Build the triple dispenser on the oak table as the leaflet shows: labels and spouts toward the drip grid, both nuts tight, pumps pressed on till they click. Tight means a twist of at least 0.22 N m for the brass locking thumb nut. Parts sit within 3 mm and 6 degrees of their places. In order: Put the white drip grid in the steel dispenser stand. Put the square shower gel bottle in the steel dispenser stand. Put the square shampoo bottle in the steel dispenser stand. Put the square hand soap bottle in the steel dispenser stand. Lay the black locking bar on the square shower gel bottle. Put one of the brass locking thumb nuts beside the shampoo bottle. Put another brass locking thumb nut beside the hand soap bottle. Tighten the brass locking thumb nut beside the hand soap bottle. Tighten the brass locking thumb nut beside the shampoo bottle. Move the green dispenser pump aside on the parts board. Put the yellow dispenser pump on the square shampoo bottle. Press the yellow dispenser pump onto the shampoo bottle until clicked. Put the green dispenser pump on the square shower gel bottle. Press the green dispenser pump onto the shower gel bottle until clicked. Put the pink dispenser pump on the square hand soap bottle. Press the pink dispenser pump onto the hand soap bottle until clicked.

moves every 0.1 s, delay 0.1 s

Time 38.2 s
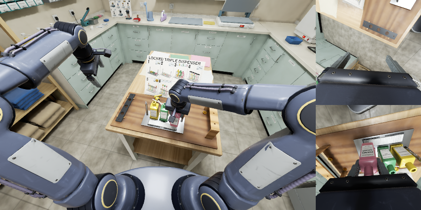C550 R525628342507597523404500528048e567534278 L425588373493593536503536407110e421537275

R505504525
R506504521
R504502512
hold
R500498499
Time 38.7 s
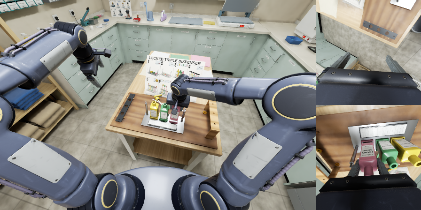C550 R526631354505597524403499523048e566537285 L425588373493593535503536407110e421537274

hold
hold
hold
R501504498500500499500
R501509498
R501512499
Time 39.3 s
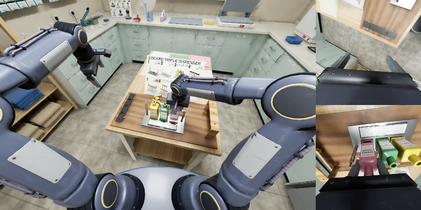C550 R526632354505597524403500523048e565537286 L425588373493593536503536407110e421537274

R501511499
R500511499
R500509499
R500505499
R501501498
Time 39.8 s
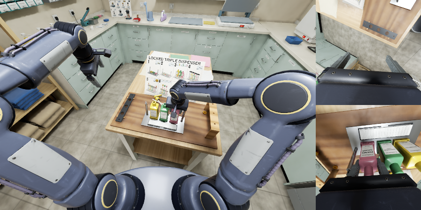C550 R527638354506597524403500523048e564538289 L425588373493593535503536407110e421537274

hold
hold
R501502499499500499510
R501502499499500499507
hold
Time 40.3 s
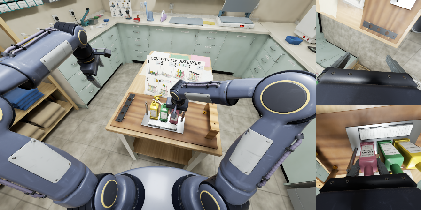C550 R527638354506597524403500523048e564538289 L425588373493593536503536407110e421537275

R501502498500500500500
hold
hold
R501497498 L501500499500501501460
R500485496 L502506499500505502460
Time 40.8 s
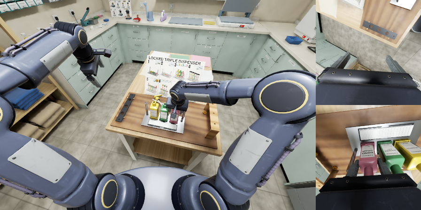C550 R527639354506597523403500523055e564538289 L425588373493593535503536407110e421537275

R499472494500501500500 L504512500500509503460
R498465493501507502500 L505518500500513504500
R499464495502514505500 L506521500501517505460
R502467499502517506500 L506522500501518505467
R507473503502518506500 L506520501500517505500
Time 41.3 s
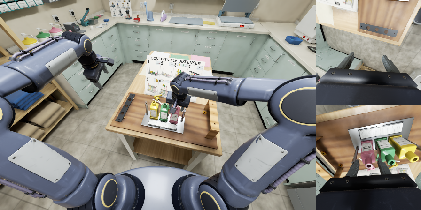C550 R526625352505597524406497533055e567536281 L427595374494593537482535408078e421537275

R514483509502519506500 L506521501499518505500
R519494512502518506500 L506519501500518505500
R521500513502518506500 L505519500500517505500
R522503513503518505500 L505519500500517506500
R521504514503518505500 L505519500500518506500
